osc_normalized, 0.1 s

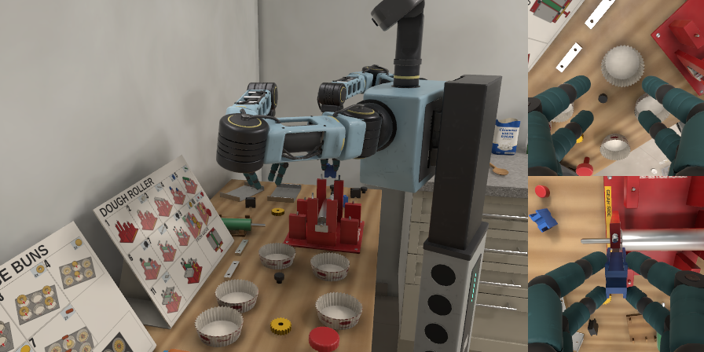R 298 -87 199, 0 0 -100, -35 94 0, 15, tips 19 -15 131, 19 16 131, -19 16 131, -19 -15 131. L 333 220 230, 0 0 -100, -41 -91 0, 44, tips 19 30 131, 19 -30 131, -19 -30 131, -19 30 131. Base. Camera -318 1113 612, 56 -77 -32, -81 -58 -2

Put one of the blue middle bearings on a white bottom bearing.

[-0.001, -0.004, -0.023, -0.002, -0.006, 0.007, 1.00, 0.000, 0.000, 0.000, 0.000, 0.000, 0.000, 0.000, 0.000, 0.000, 0.000, 0.000, 0.000, 0.000, 0.000, 0.000, 0.000, 0.000, 0.000, 0.22, 0.000, 0.000, 0.000, 0.000, 0.000, 0.000, 0.000, 0.000, 0.000, 0.000, 0.000, 0.000, 0.000, 0.000, 0.000]
